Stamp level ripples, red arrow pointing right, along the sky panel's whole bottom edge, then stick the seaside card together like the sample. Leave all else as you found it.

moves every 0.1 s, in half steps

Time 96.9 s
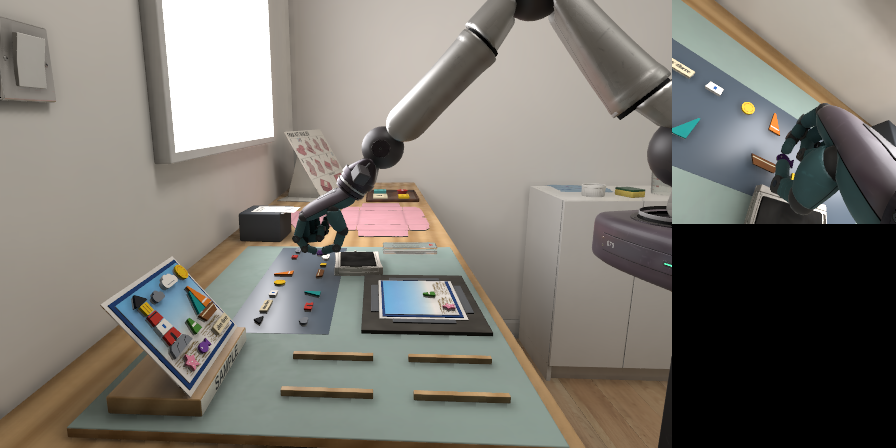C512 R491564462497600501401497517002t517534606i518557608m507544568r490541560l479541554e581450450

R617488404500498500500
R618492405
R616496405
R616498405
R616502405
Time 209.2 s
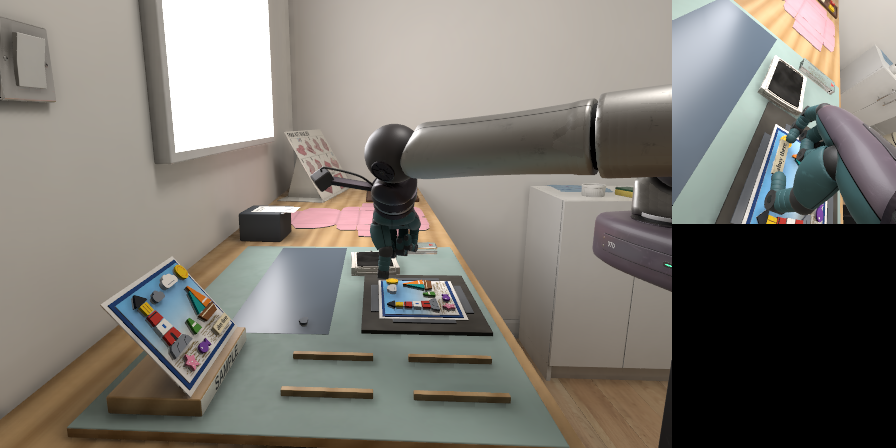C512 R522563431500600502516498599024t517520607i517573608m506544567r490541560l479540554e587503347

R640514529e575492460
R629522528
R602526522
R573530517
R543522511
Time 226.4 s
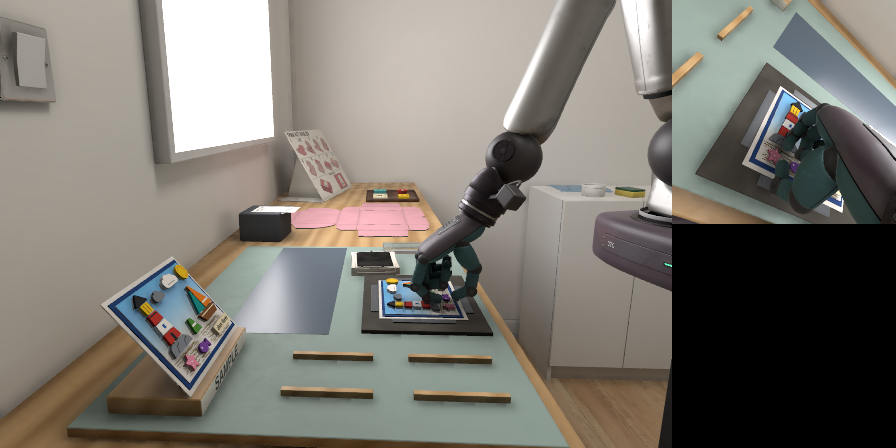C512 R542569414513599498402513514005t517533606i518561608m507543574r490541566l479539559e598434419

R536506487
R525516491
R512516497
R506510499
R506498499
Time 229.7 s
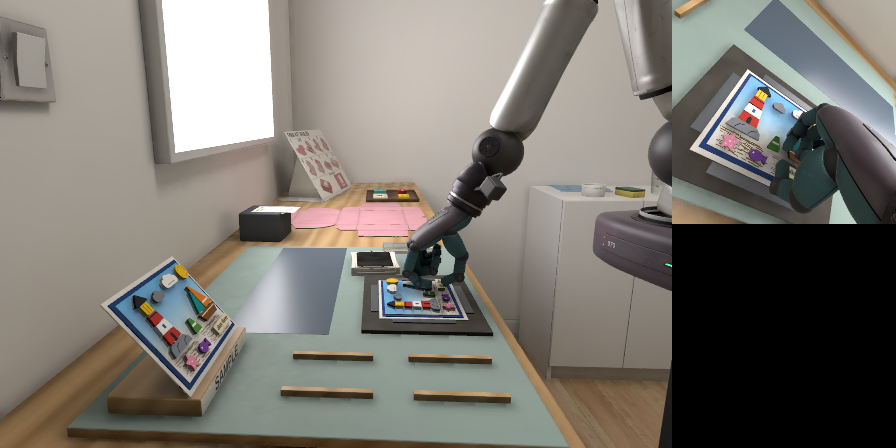C512 R540569428513599498402513514004t517533606i518561608m507543574r490541566l479539559e599434430

R488510544
R496516525
R500516510
hold
R503496502
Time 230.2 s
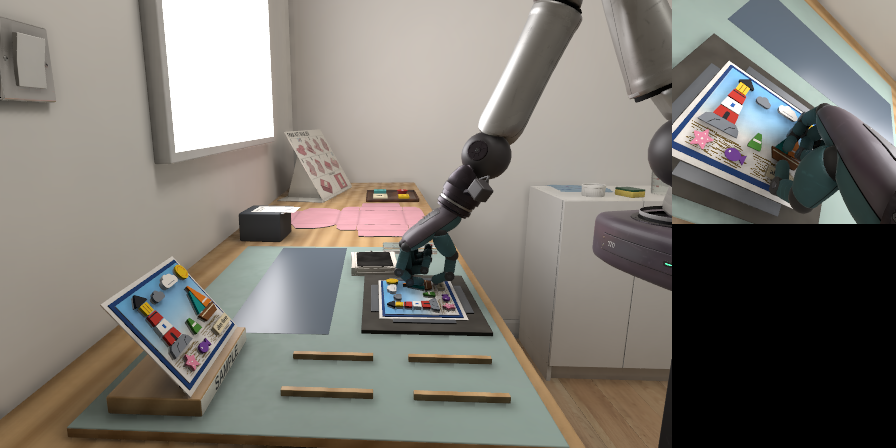C512 R538571434512599498402513514004t517533606i519560606m507543574r490541566l479539559e597436436

R505486504i499502502
R502486517i499502503
R500492528i499501501
R500506528
R501514518i500500499
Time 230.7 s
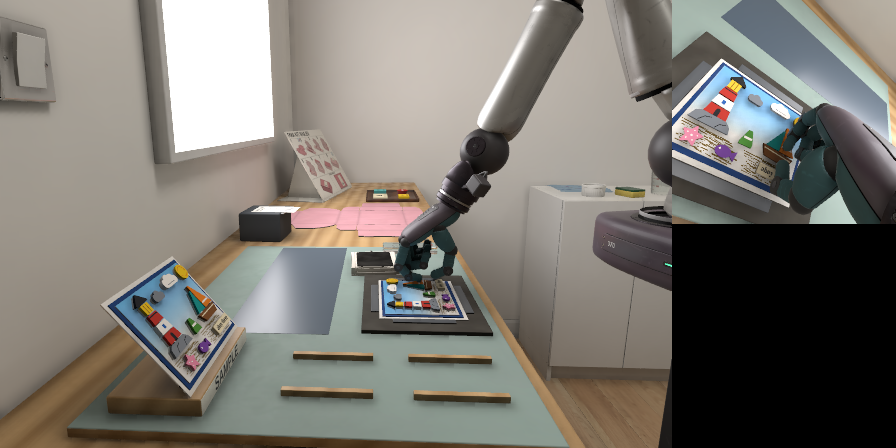C512 R538569437513599498402513514005t517533606i518562608m507543574r490541566l479539559e598435437

R501516508
hold
R504498501
R501484498i499501502
R483484489i499502503
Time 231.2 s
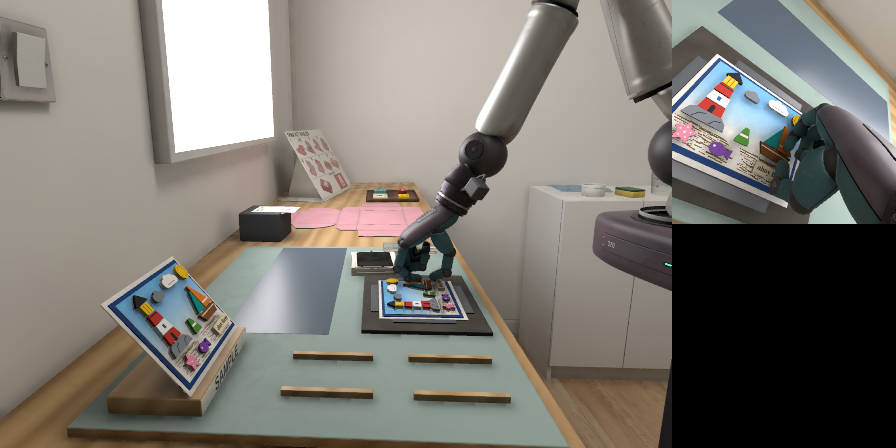C512 R538570438513599498402513514004t517533606i518561607m507543574r490541566l479539559e598436439

R459488478
R441496469i500500501
R436502468i500499499
R453508476
R474514485
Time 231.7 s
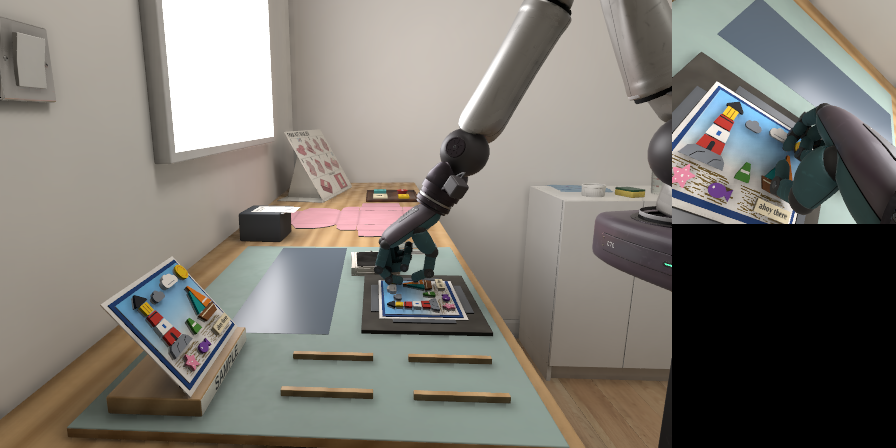C512 R529569433513599498402513514004t517533606i518561608m507543574r490541566l479539559e592437430

R492516494
R500512500
R503510500
Ri499502502
Ri499503503
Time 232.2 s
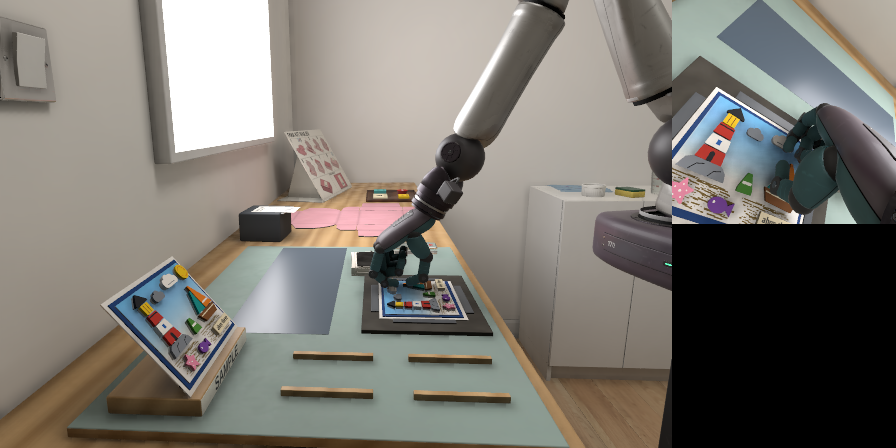C512 R527571433512599498402512514003t517533606i519559605m507543574r490541566l479539559e590438430

Ri499504504
Ri499505504
Ri499505505
R504504498i498506505
R504492498
R506474499t500494500i498513504
R512448504499498502500t499484502i496527503
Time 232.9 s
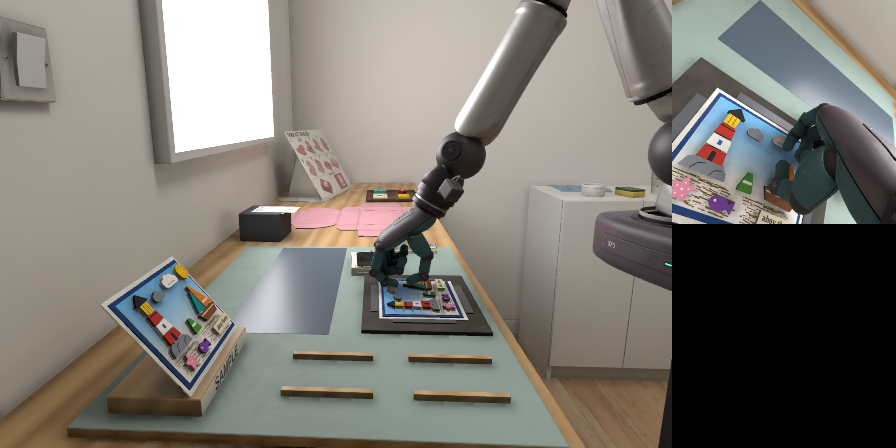C512 R527570432512599498402513514007t517532606i517564609m507543574r490541566l479539559e591438429

R520424513501498506500t497480509i497528506
R537406521501496511500t498486507i499515506
R548400530502494514500t498491505i500502504
R555406533502494517500t499495502i500495501e631462512
R556418536502494517500e625470507
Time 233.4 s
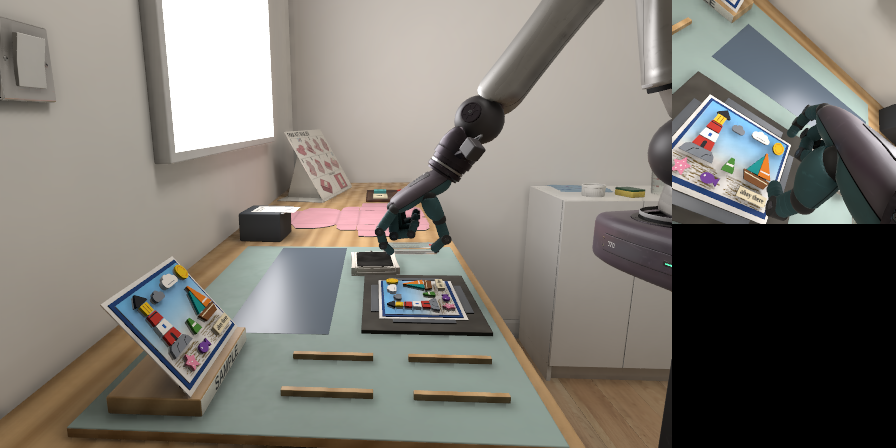C512 R532555436507600499401507512039t515512614i515587616m507543574r490541566l479539559e610430428

R545440528503494512500t500498501
R529464518
Rt501500500
R505496504
hold
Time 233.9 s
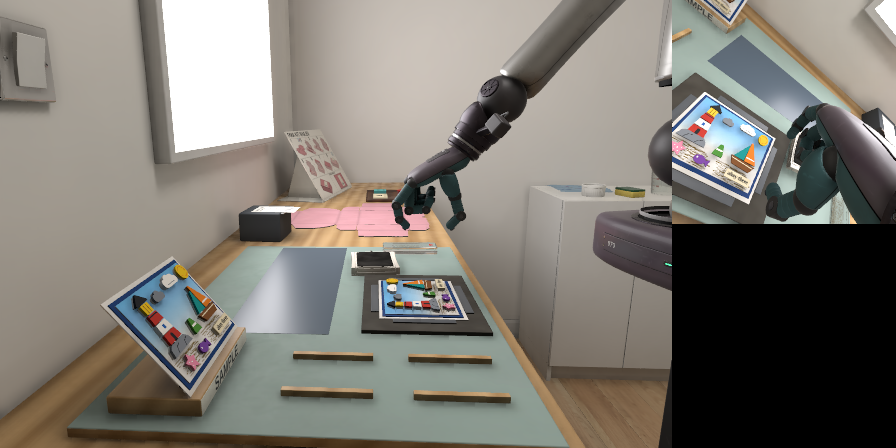C512 R538546440500600500400500509040t515509615i514584616m507543574r490541566l479539559e622427427

hold
hold
hold
hold
hold
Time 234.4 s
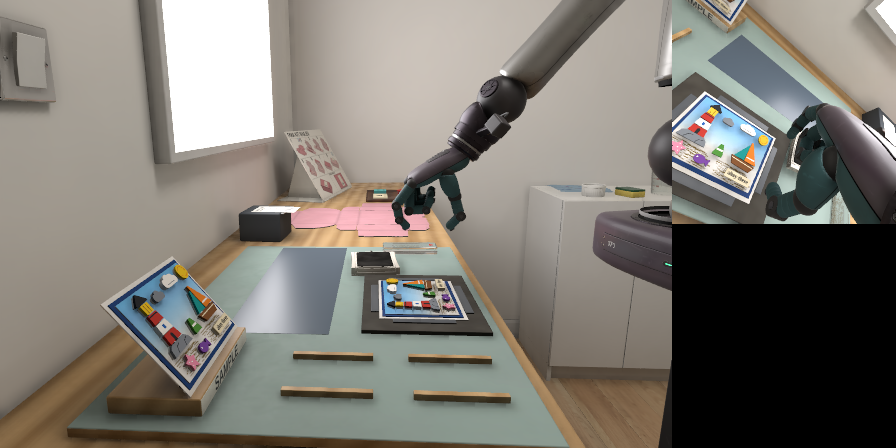C512 R538546440500600500400500509039t515510615i514584616m507543574r490541566l479539559e622427427

hold
hold
hold
hold
hold
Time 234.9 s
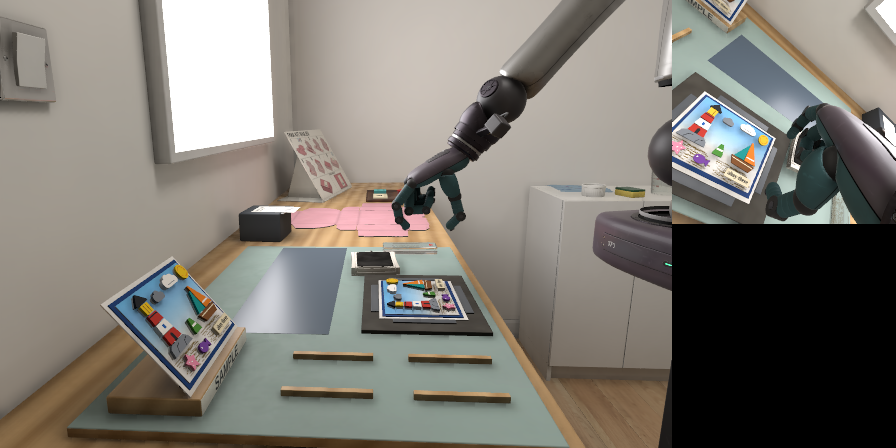C512 R538546440500600500400500509039t515510615i514584616m507543574r490541566l479539559e622427427

done
